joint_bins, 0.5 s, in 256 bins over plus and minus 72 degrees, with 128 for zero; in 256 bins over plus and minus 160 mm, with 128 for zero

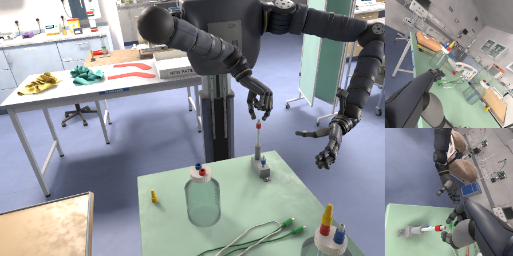R joints 103 6 -117 133 36 -72 83, 350 57 208, 29 -15 -95, 56 83 4, 9, tips 15 30 124, 15 64 125, 6 44 74, -10 40 66, -21 39 60. L joints 64 65 -114 99 48 32 93, 463 170 141, -7 -96 -26, -100 7 0, 96, tips 15 30 112, 21 -124 112, 4 -124 114, -13 -125 110, -29 -120 89. Torso joints 771. Base. Camera 1173 -233 652, -87 7 -48, 12 99 -8

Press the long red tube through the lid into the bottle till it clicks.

119 130 129 127 123 124 123 0 128 134 128 129 123 128 128 128 128 128 128 128 128 128 128 128 128 128 128 128 128 128 255 128 128 128 128 128 128 128 128 128 128 128 128 128 128 128 129 128 128 128
